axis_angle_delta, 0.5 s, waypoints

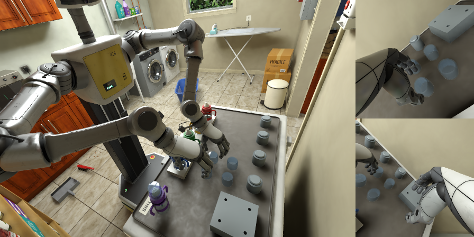R 671 -228 206, 0 0 -100, 96 29 0, 60, tips 12 13 134, 25 89 135, 7 89 135, -11 90 132. L 668 -32 69, 1 0 -100, -100 6 0, 60, tips 12 -13 134, 25 -89 135, 6 -89 135, -12 -90 131. Base. Camera 853 -501 658, -48 64 -60, 86 49 -16

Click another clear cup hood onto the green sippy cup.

right position: 0.0 0.0 0.0; gripper: 6.1; thumb: 0.0 -0.1 0.0; index: 0.0 0.0 0.0; middle: 0.0 0.1 0.0; ring: 0.0 0.0 0.0
left position: -0.2 -0.1 -2.8; rotation: -0.72 0.70 0.02 0.5; gripper: 4.9; thumb: 0.1 -0.7 0.0; index: 0.0 0.7 0.0; middle: 0.0 0.7 0.0; ring: 0.0 0.7 0.0
